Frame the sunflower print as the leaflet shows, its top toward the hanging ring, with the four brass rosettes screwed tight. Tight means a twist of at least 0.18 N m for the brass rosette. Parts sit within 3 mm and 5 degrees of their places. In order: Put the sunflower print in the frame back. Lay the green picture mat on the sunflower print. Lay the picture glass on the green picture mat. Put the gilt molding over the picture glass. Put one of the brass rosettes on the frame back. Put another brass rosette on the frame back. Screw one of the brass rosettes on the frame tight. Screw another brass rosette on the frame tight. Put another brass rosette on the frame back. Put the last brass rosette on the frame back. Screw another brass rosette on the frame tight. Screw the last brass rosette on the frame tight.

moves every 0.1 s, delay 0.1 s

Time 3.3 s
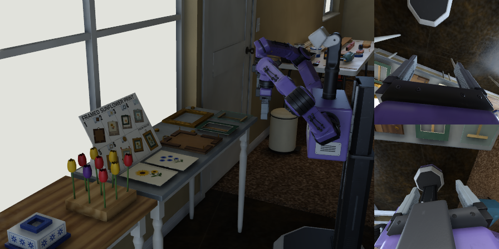C520 R594656828500600500520500598094e654625882 L589665745500600500480500402094e608624665

hold
B496500494
B485500479
R502500500 B472501461
R505499501 L505499501 B464502449
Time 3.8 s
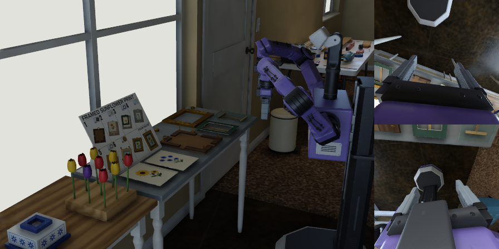C520 R602657832500600500525500597094e666625881 L592665749501600500475500403094e608624667

B464502450
B472501463
L496502499 B486500483
R494502498
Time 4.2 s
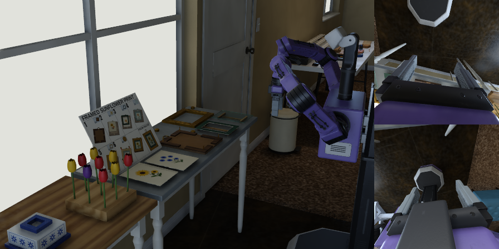C520 R624656837499600500536500593094e691625879 L605665755499600500464500407094e609624673

R495502500
hold
hold
hold
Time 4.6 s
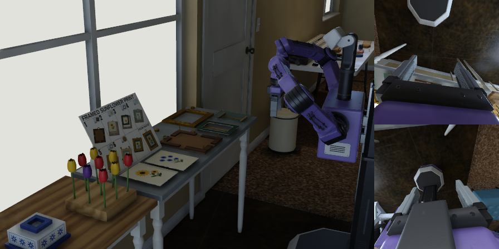C520 R622656836500600500536500593094e690625879 L603665755500600500464500407094e609624672

hold
hold
R497504494497499500460 L495502500500497501460
R494507486493499501460 L489503499500494503460
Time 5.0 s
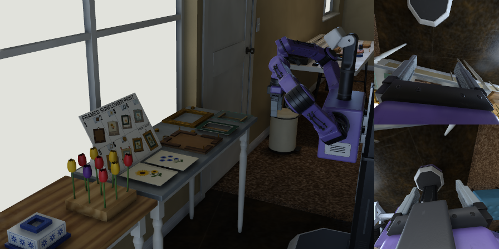C520 R622656836500600500536500593093e690625879 L603665755500600500465500406094e609624672

R488514472486498502460 L477506497501488506460
R481520460480497502460 L466509496501482509460
R475525448474496504500e477522510 L456512494501476512465
R471526441471496506500e474527511 L450513494501473514500
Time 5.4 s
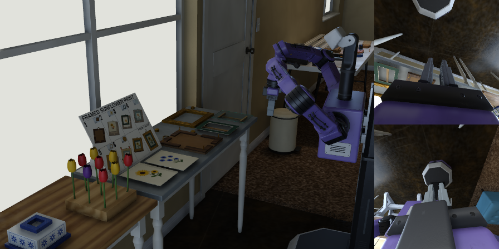C520 R617662825499598482533518593014e686628880 L594667754492600500481498402015e609624672

R468523439468497509500e475530511 L446513493501471515500
R466519441468498511500e477530509 L445513492502470516500
R463514445468500513500e480530508 L445512489502471517500
R462510449470502515500e481530506 L446512486503472518500
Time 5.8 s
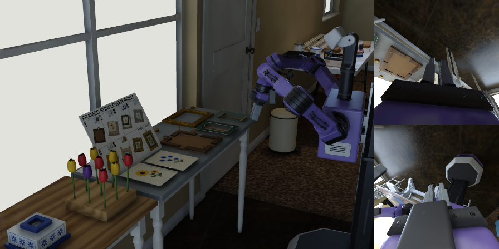C520 R606670803492584446526554580014e677637883 L575672751475597495518499402015e608625672

R460506454471505517500e483532506 L446510482503472519500
R460502460472507519500 L447509479504473520500
R460500468473510520500 L447507477504473520500
R460498475475512521500 L447507476504474521500
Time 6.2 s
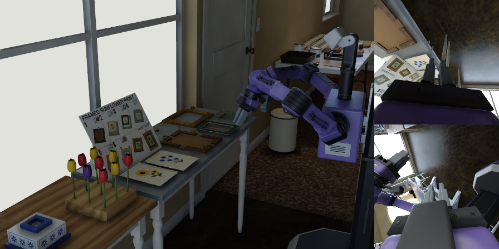C520 R590672785471552420514585551014e668651885 L553676743454588485552513416015e606627672

R460497484477515521500 L448506474504475521500
R461497491479518520500 L449505473505476523500
R463497499481521519500 L450503470506477524500
R467498504482522518500 L452502468506479526500
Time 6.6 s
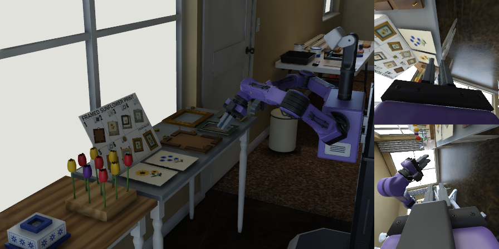C520 R577671781449524418501596527014e665657885 L537678734441576474568530434015e605629672

R470500513484524517500 L453500466506480527500
R473504521486527514500 L454499466506482528500
R476509530488530512500 L455497466506484529500e493514496
R479514535490531509500 L457496465506486529500
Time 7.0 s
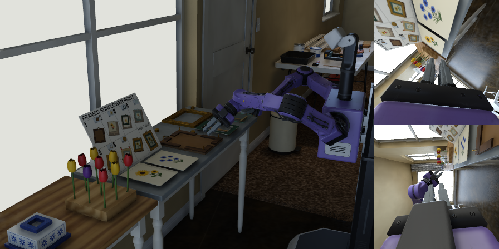C520 R566671785424496435488599509014e662651882 L520678721427556462568557454015e603632671

R485520539491532506500 L459494465506489530500
R491525542492533503500 L461493465507492532500
R498531545493533499500 L464492467507496533500
R504536546494533496500 L466493468507500532500
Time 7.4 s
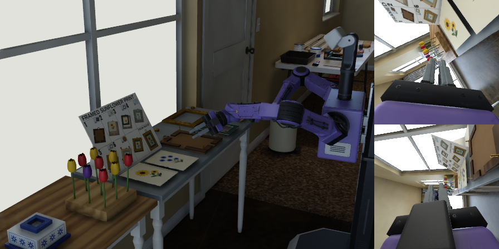C520 R561679801404485475484599503014e656653878 L503675707415525454542585469015e600639668

R510541545494533493500 L468493471506504532500
R516546544495532491500 L471494473506508531500
R523550542495531488500 L475498477506513528500
R526552540495529486500 L478502481506519525500
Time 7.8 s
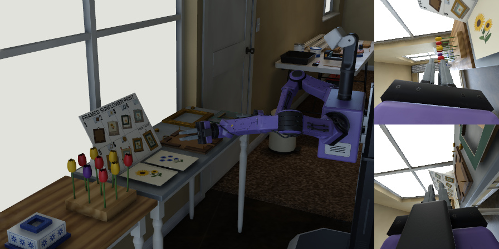C520 R564693815401493510493600502014e652656876 L494673697408497460509596473015e600645665

R525550535495526485500 L483509485505523520500
R519545530495522487500 L487516488505527515500
R509535524496516491500 L492524491504530508500
R500525518498510494500 L497532492504531501500
